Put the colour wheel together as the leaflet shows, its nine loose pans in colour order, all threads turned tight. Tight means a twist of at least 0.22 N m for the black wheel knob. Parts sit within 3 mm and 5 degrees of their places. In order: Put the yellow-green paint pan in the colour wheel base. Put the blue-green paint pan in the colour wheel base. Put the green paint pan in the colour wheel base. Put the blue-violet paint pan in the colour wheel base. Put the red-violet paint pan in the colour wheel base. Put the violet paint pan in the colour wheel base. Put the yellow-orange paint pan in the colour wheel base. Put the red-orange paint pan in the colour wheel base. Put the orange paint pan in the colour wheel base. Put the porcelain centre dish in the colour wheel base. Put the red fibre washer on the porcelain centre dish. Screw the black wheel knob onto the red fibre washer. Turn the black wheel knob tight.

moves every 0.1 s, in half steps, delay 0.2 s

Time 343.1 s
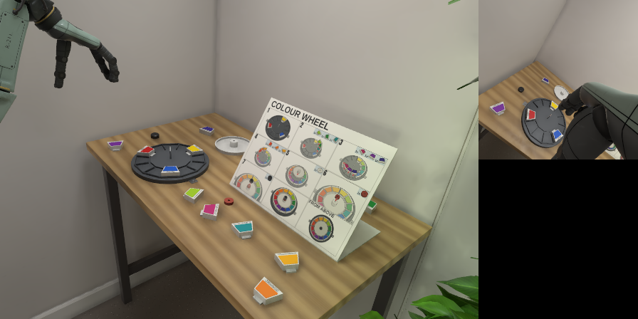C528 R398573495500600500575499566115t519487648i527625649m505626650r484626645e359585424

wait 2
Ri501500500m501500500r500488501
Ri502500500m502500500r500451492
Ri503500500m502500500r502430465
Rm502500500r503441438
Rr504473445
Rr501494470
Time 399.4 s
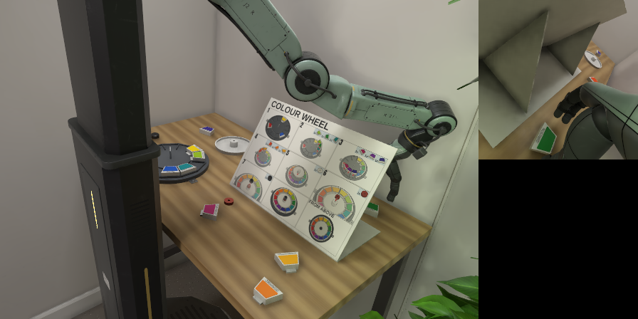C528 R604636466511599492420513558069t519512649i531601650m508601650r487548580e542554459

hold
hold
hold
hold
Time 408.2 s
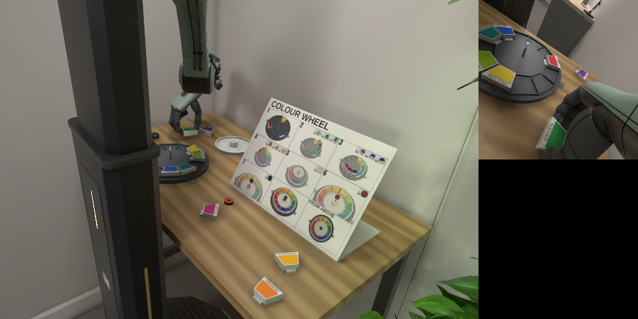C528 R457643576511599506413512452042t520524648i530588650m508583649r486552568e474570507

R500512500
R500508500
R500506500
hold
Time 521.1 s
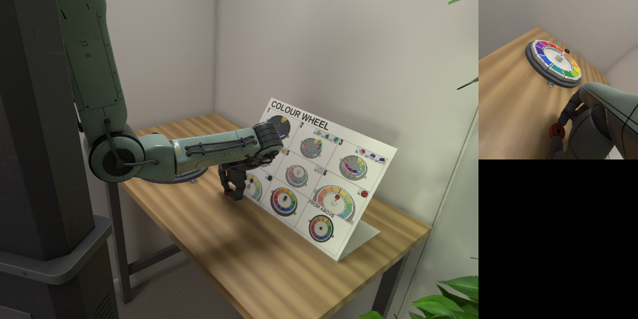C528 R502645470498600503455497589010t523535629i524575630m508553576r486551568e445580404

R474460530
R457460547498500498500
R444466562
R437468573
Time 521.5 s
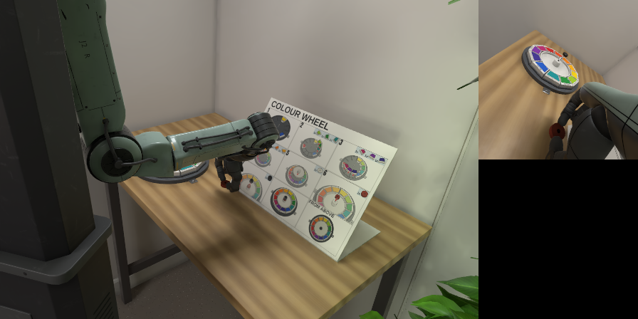C528 R496638476499600502456498590011t523535629i524575630m508554575r486552568e442580403

R431466579
R426466583
R424468586500500502500
R422476586
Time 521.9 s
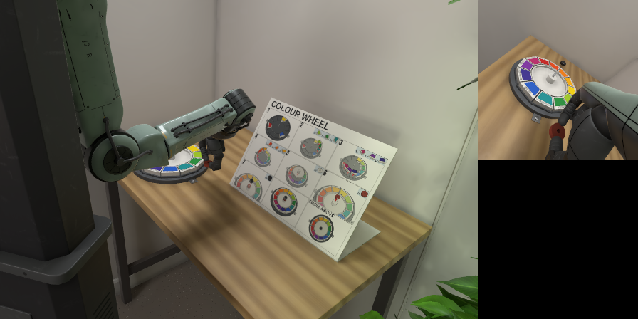C528 R483632491500600501455499590011t523535629i524575630m508554575r486552568e441580404

R420486586
R418500584504500502500
R421510580
R430520565504500502500
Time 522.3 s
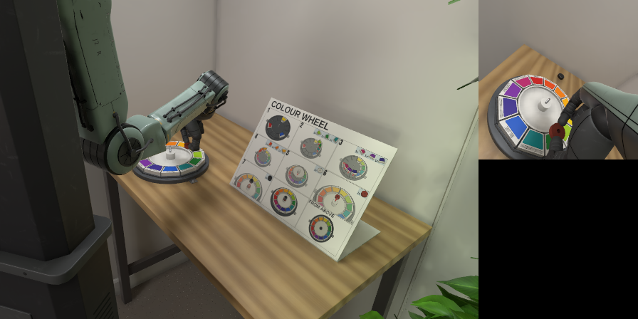C528 R466628509500600500455500590011t523535629i524575630m508554575r486552568e442580409

R446526552
R464528535504500502500
R481526519
R494518506
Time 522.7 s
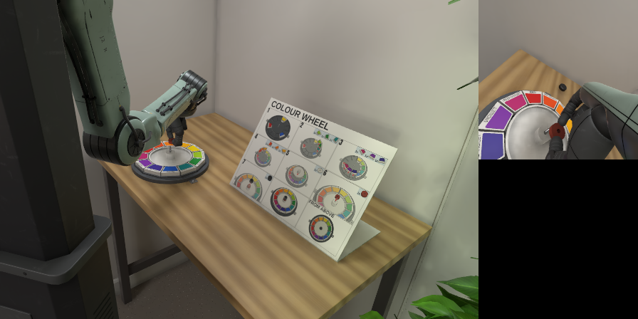C528 R452632523499600501455498589011t523535629i524575630m508554575r486552568e442579415

hold
R500500500
hold
R500500500
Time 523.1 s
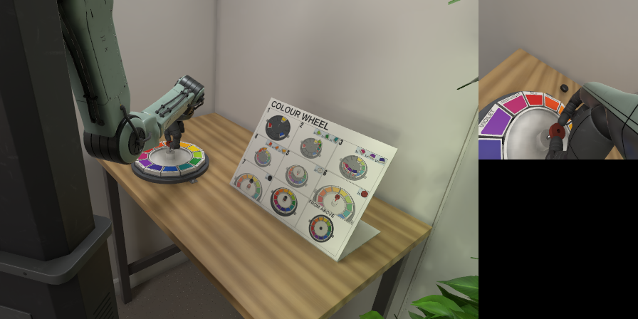C528 R450635524499600503455497589011t523535629i524575630m508554575r486552568e442579416

R500502500
R500504500502502502500
R500506502
R500510500
R500510500
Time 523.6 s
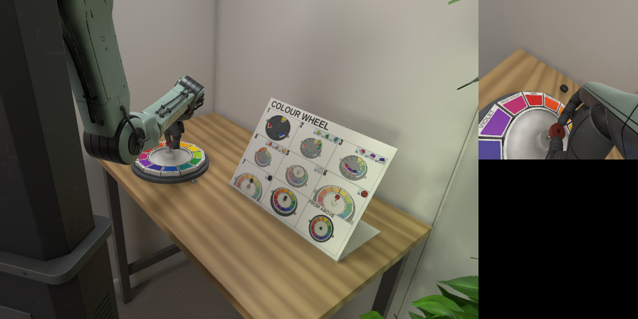C528 R450636525498600503456496590011t523535629i524575630m508554575r486552568e442579416

R500510500
hold
hold
hold
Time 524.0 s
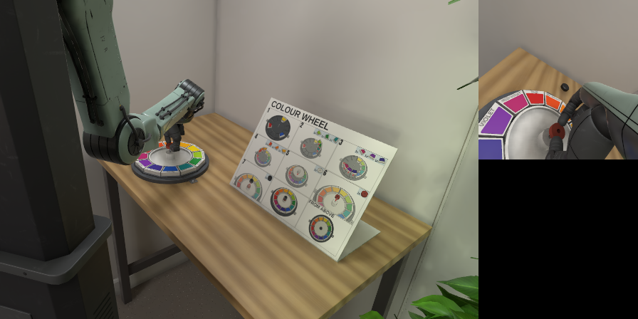C528 R450638525498600504456496590010t523535629i524575630m508554575r486552568e442579416

R500506500
R500514502
R500514502
R500512502
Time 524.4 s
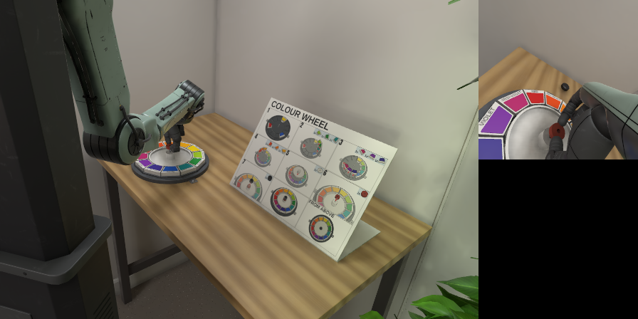C528 R450638525498600504456496590010t523535629i524575630m508554575r486552568e442579416

R500512500
R500512500
R500512500
Rt500504498i501495499
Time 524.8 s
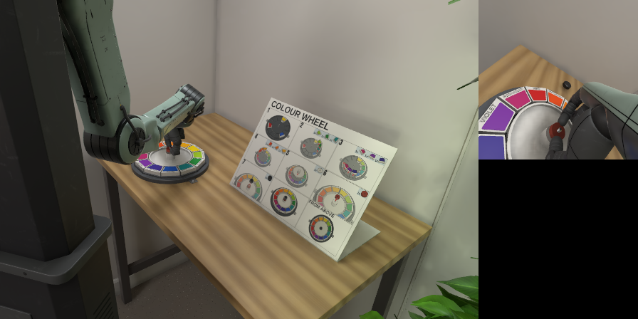C528 R450641525498600504456496590010t523535628i524575630m508554575r486552568e442579416

hold
hold
R500504504
R502498504
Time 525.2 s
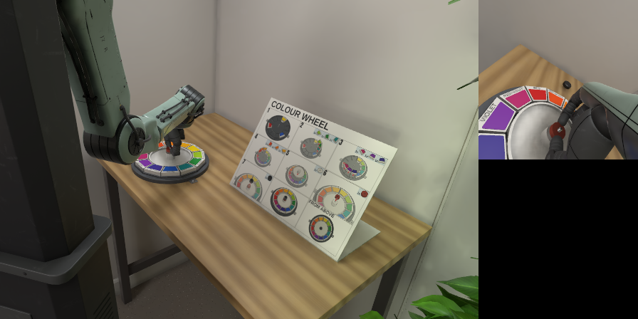C528 R450642525498600504456496590010t523536628i524576631m508554575r486552568e442579416

R500498502
R496498500
hold
R498500504
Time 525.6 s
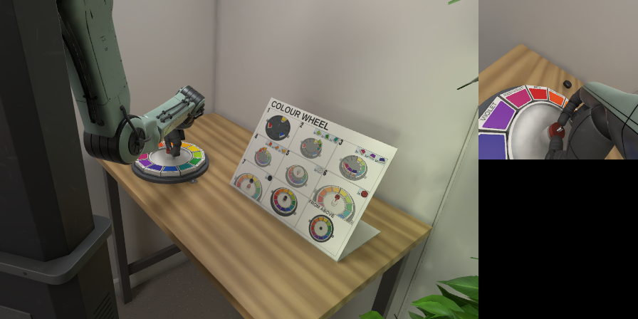C528 R450642525498600504456496590010t523535628i524576631m508554575r486552568e442579416

R500500502
R502500500
hold
R500504502
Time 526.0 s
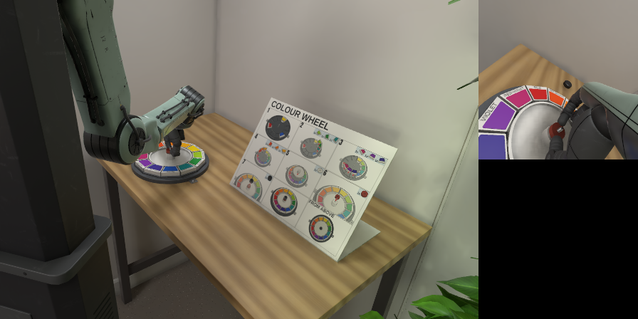C528 R450642525498600504456496590010t523536628i524576631m508554575r486552568e442579416

hold
hold
Rt499502499i500496498
Rt500501500i500499500
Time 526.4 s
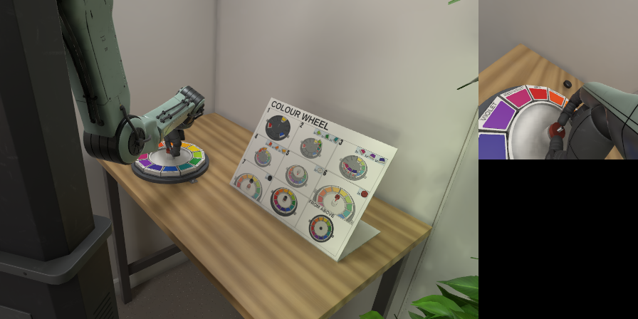C528 R450642525498600504456496590010t523536628i524576631m508554575r486552568e442579416

Rt500499500i500501500
hold
Rt500499500i500501500
Rt500499500i500501500
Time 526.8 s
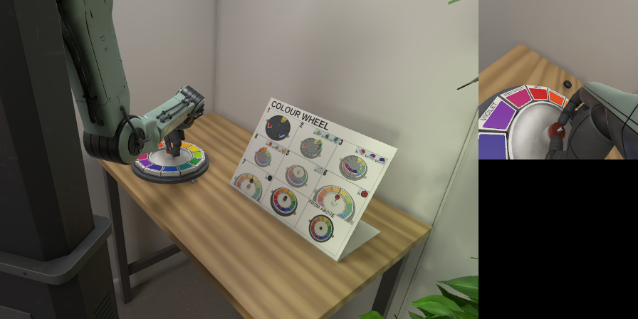C528 R450642525498600504456496590011t523535628i524577631m508554575r486552568e442579416

Rt500496501i500503500
Rt499492501i499508500m500499504r500499503
Rt499488501i499510500m500498508r500497507
Rt499488500i499507499m500499510r500497508
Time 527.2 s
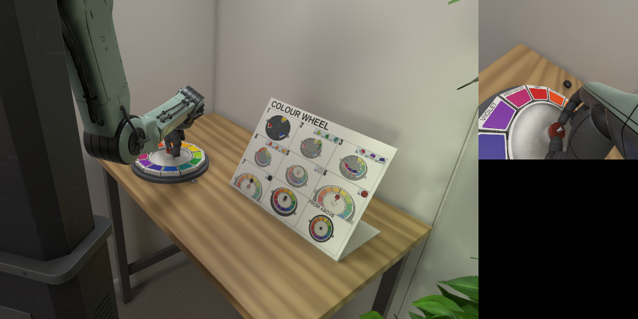C528 R450642525498600504456496590014t523533628i524578631m508554575r486552568e442579416

Rt499496500m500500508r500498507
Rt500502500m500500506r500500505
R500498500
R500488500m500500502r500500502
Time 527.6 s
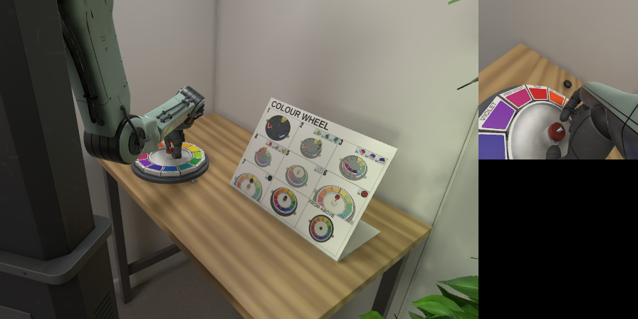C528 R450643525498600504456496590029t522522628i522588630m508552587r486548577e442579416

R500474500
R500464500
R500458498
R500458500
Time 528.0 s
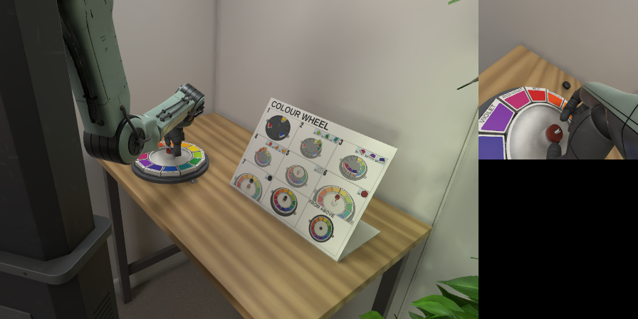C528 R450639525498600504456496590026t522525629i522588630m508552589r486548579e442579416

R500464500
R500478500
hold
hold
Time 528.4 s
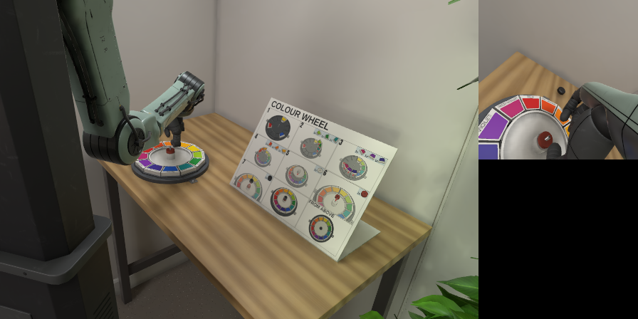C528 R450631525498600504456496590026t522525629i522588630m508552589r486548579e442579416

hold
Rt500500501i500502502m500500501
Rt500494510i500509512m499501514
Rt500481518i502523519m498511537
Rt499469517i504531515m499545554
